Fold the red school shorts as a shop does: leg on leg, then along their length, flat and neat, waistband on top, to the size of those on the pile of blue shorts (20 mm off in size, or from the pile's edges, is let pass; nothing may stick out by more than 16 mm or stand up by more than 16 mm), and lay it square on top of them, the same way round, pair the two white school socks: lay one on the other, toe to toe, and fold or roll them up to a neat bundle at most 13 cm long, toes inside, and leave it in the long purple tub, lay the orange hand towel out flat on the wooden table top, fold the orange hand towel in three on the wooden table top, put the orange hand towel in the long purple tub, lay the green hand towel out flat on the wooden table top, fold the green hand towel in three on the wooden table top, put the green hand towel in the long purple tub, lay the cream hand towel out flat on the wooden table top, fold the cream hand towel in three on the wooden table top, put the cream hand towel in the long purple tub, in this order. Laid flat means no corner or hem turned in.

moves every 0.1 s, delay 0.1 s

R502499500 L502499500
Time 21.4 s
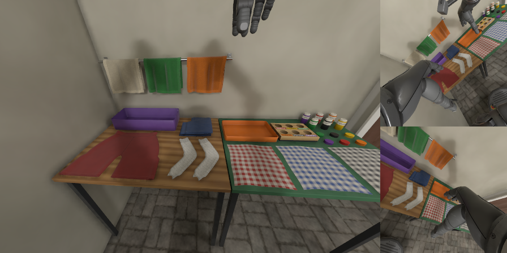C533 R522495319500600500526500597096t515488623i521606624m504606625r487607622l472604602e567488251 L458479278500600500474500403096t515512623i521394624m504394625r487393622l472396602e403488237 E515525

R501497499 L501497499
R501491498e500495502 L501491498e499492497
R501482497501500500500e500488503 L501484497501500500500e498483495
R501475497e499482501 L501477497e498477494
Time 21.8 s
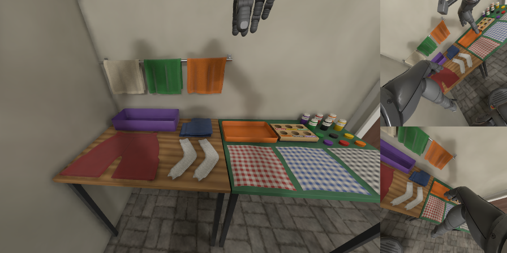C532 R522495319500600500526500597096t515488623i521606624m504606625r487607622l472604602e567490252 L458478278500600500474500403096t515512623i521394624m504394625r487393622l472396602e403489238 E515525

R501473498e494481501 L501473497e502474495
R501473499e493481500 L501472499e503474496
R502477501e495481500 L502476501e501476497
R502479502e497481499 L502479502e499477498
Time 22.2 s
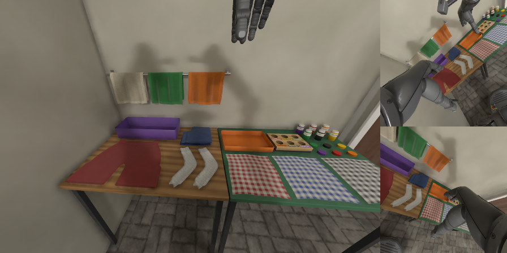C530 R523494324500600501526499596096t515488623i521606624m504606625r487607622l472604602e566493258 L459478283500600501474501403096t515512623i521394624m504394625r487393622l472396602e405490241 E515525

R502481502e498481500 L502479502e499478498
R502479501e498481499 L502478502e499477498
R502480501e499481500 L502480501e499478498
R502480501e498481500 L502479501e499478498
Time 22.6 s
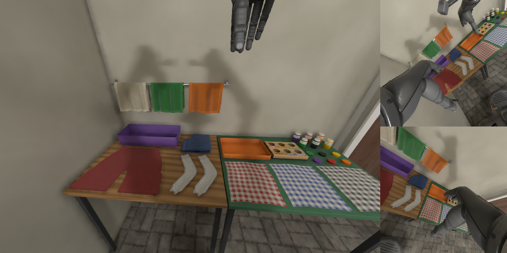C528 R525495328500600501526499596096t515488623i521606624m504606625r487607622l472604602e566495262 L460479287500600501474501403096t515512623i521394624m504394625r487393622l472396602e406490244 E515525

R502481502e498482500 L502480501e499478499
R502482502e499482500 L503481502e499478499
R502483502e500482501 L503482502499500500500e498479499
R502486502499500500500e504483502 L502486503e496480500
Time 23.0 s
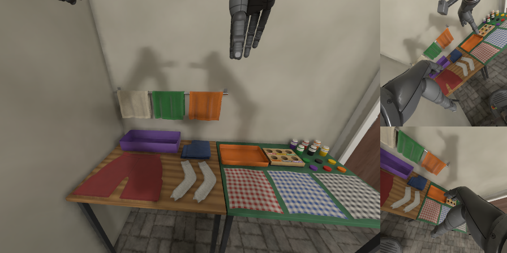C527 R525497332501600501526499596096t515488623i521606624m504606625r487607622l472604602e566496265 L461481291500600501474501403096t515512623i521394624m504394625r487393622l472396602e406491247 E515525

Re504490503 L502492502e496488500
R502498502
hold
L502498500
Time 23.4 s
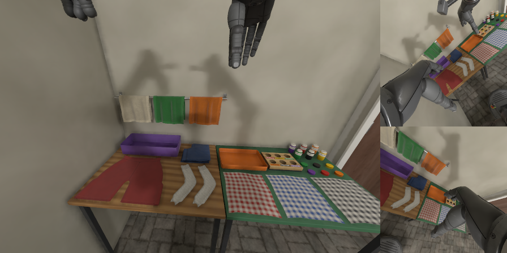C526 R526500334501600500526500597096t515488623i521606624m504606625r487607622l472604602e568497267 L462483293500600500474500403096t515512623i521394624m504394625r487393622l472396602e405490248 E515525

hold
R502499499
hold
L500500500500501501500
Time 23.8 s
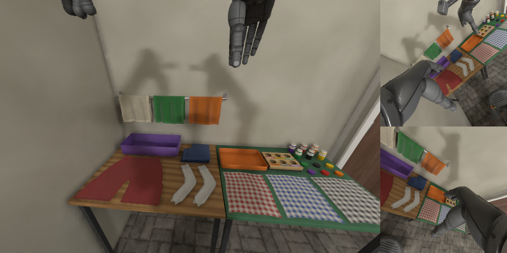C526 R526500334501600500526500596096t515488623i521606624m504606625r487607622l472604602e568497267 L462483293500600500474500403096t515512623i521394624m504394625r487393622l472396602e405490248 E515525

L497501501499502501500
L492502501499504500500
L488504501498506500500
L484506501498509500500
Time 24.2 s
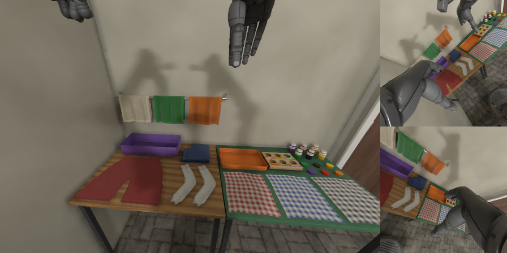C526 R526500334501600500526500596096t515488623i521606624m504606625r487607622l472604602e567497267 L459484293500600499470499405096t515512623i521394624m504394625r487393622l472396602e403491249 E515525

L480508501498511500500e482514504
L477510501498514500500e478517504
L474513501498516500500e476520506
L472516502498518499500e474524509
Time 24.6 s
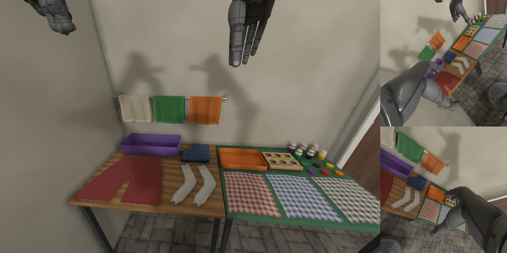C526 R526500334501600500526500596096t515488623i521606624m504606625r487607622l472604602e567497267 L450488293499600496454496411096t515512623i521394624m504394625r487393622l472396602e396497251 E515525

L470519503499520499500e473529511
L469522503499522498500e472533512
L469526503500525498500e472537513
L470529504502527497500e473541513
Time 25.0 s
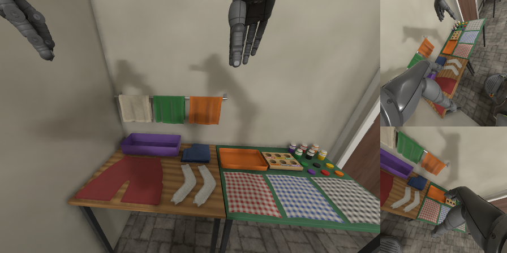C526 R526500334501600500526500596096t515488623i521606624m504606625r487607622l472604602e568497267 L437497294501600494430496429096t515512623i521394624m504394625r487393622l472396602e385509255 E515525

L471532504504528495500e475546514
L473534505505529494500e477551514
L475538507506530492500e480554516
L477540511508528491500e484556517
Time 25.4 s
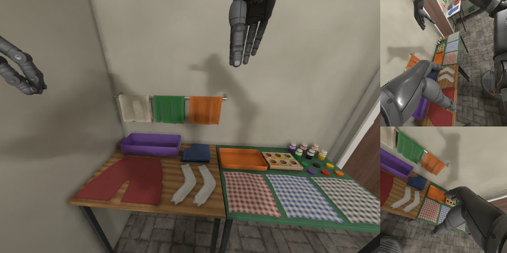C526 R526499334501600500526500596096t515488623i521606624m504606625r487607622l472604602e568497267 L424513296509600500406508468096t515512623i521394624m504394625r487393622l472396602e373533262 E515525

L480543518509524489500e488560516
L483546527509518488500
L486550539508510488500
L489556551505503489500e505560520
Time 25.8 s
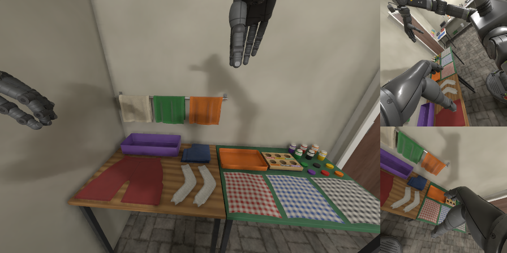C526 R526500334501600500526500596096t515488623i521606624m504606625r487607622l472604602e569497267 L417532307526596508404527496096t515512623i521394624m504394625r487393622l472396602e370558270 E515525

L493564562502497491500e512562523
L499570567499493494500e518558526
L506575567496491497500e524554527
L514579564494491500500e529551527
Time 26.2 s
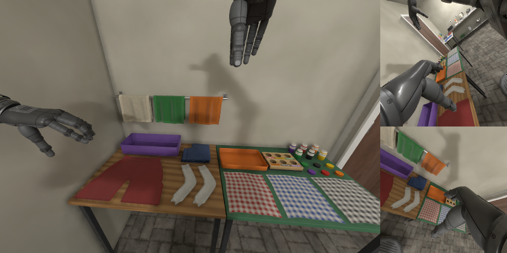C526 R526499334501600500526500596096t515488623i521606624m504606625r487607622l472604602e568497267 L415557330535593510407536491096t515512623i521394624m504394625r487393622l472396602e374576277 E515525

L522578557494494503500e532545526
L530576549495497506500e535539526
L537571541496499508500e538535524
L542565534496501508500e539530522
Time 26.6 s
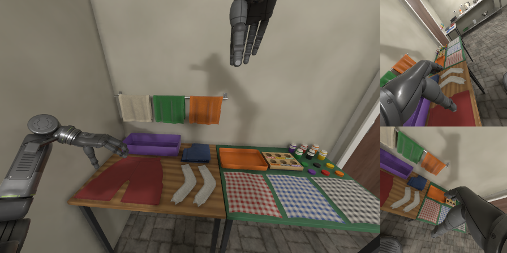C526 R527499333501600500526500596096t515488623i521606624m504606625r487607622l472604602e568497266 L427593354529596503406529482096t515512623i521394624m504394625r487393622l472396602e391599290 E515525

L545560528497503509500e539526521
L546552522498504510500e538521519
L546544517500505510500e537517516
L545538513501506509500e535514514
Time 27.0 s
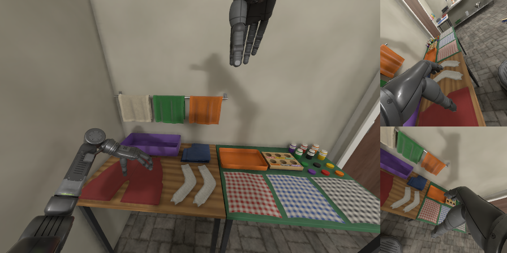C526 R526499334501600500526500596096t515488623i521606624m504606625r487607622l472604602e568497266 L443614363519598498403518486096t515512623i521394624m504394625r487393622l472396602e403606297 E515525

L542531509501506509500e532511512
L537524506501506508500e528508510
L532519504502506507500e525505508
L527515502502505506500e520504506
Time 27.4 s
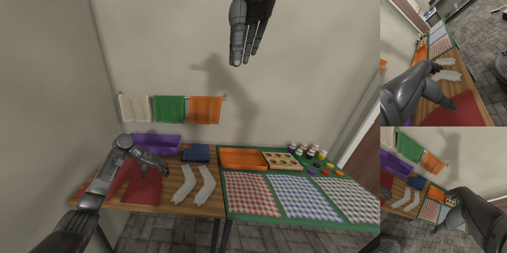C526 R526499333501600500526500596096t515488623i521606624m504606625r487607622l472604602e567497266 L459627367506600498400506496096t515512623i521394624m504394625r487393622l472396602e417611302 E515525

L521510501502504505500e516503504
L515506501
L508502500501501501500
hold
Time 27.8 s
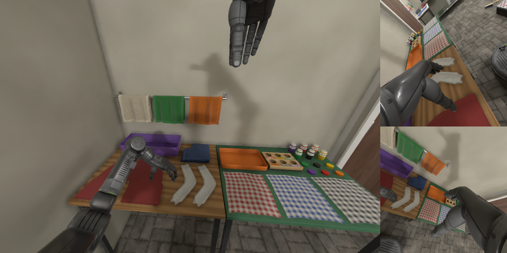C526 R526500334501600500526500596096t515488623i521606624m504606625r487607622l472604602e567497266 L466631368501600499400501500096t515512623i521394624m504394625r487393622l472396602e424612304 E515525

hold
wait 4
L501498498
L501497498
hold
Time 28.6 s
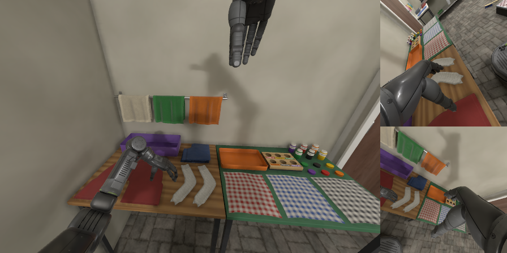C526 R526500334501600500526500596096t515488623i521606624m504606625r487607622l472604602e567497266 L467631368500600500400500501096t515512623i521394624m504394625r487393622l472396602e424612304 E515525

hold
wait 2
R499500499500499501500
R496504501499498503500
R490509503498497506500
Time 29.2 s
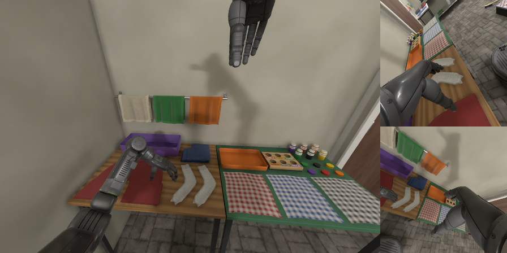C526 R526500334500600500526500597096t515488623i521606624m504606625r487607622l472604602e568497267 L467631368500600500400500501096t515512623i521394624m504394625r487393622l472396602e424612304 E515525

R484515504497495509500e504507507
R478519505497493511500e506508508
R473523504495493514500e507512510
R468526503493492518500e507515514
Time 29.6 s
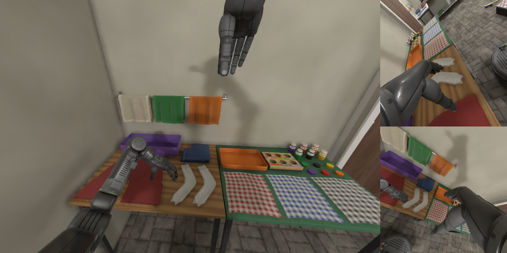C526 R517507336487599495517507598096t515488623i521606624m504606625r487607622l472604602e570501271 L467631368500600500400500501096t515512623i521394624m504394625r487393622l472396602e424612304 E515525

R462528500490492522500e508518515 L501499498
R458528496488492526500e510521517
R455527491485493529500e511524518
R454523487481494532500e512528519
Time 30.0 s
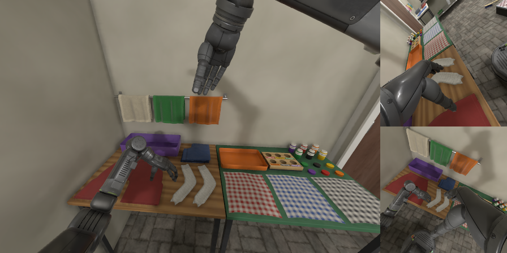C526 R500518335458588477501525597096t515488623i521606624m504606625r487607622l472604602e574509277 L467631368500600500400500501096t515512623i521394624m504394625r487393622l472396602e424612304 E515525

R454517483477496535500e512530520
R455511480472498537500e512534519
R460504480467501538500e512537518
R467497483463503538500e513541517
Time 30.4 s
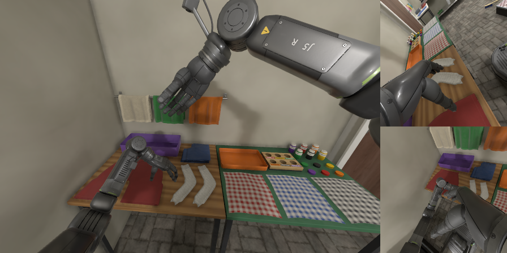C526 R479524328426545451477551583096t515488623i521606624m504606625r487607622l472604602e578522285 L467631368500600500400500501096t515512623i521394624m504394625r487393622l472396602e424612304 E515525

R475492488457505539500e513544516
R484490496451507537500e513546513
R494492507446509534500e512548511
R502497517441510532500e512550508
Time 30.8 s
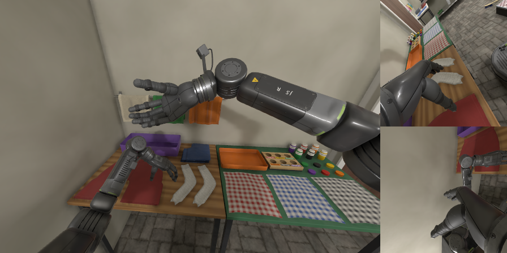C526 R469519324416479450452571551096t515488623i521606624m504606625r487607622l472604602e582535289 L467631368500600500400500501096t515512623i521394624m504394625r487393622l472396602e424612304 E515525

R508508526438510529500e511553505
R512524533435509526500e509553502
R514541535432508522500e508552499
R513560532429507518500e508553495
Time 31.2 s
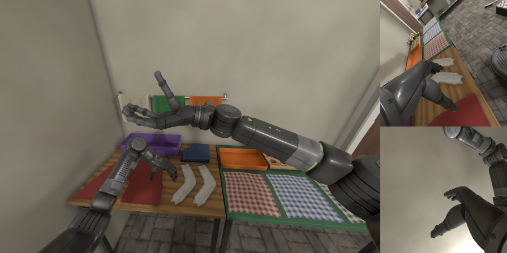C526 R473522339438424518422561490096t515488623i521606624m504606625r487607622l472604602e588562291 L467631368500600500400500501096t515512623i521394624m504394625r487393622l472396602e424612304 E515525

R511577522428506515500e507553492
R506588508429505511500
R500596494431503506500
R494591485436504503500
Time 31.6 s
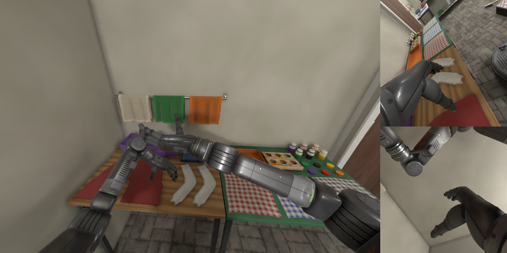C526 R476557349454470584411513456096t515488623i521606624m504606625r487607622l472604602e590582287 L467631368500600500400500501096t515512623i521394624m504394625r487393622l472396602e424612304 E515525

R489582480442506500500e487529495
R487571477448507498500e483523498
R489563473452509496500e482518500
R493557468455510495500e482517499
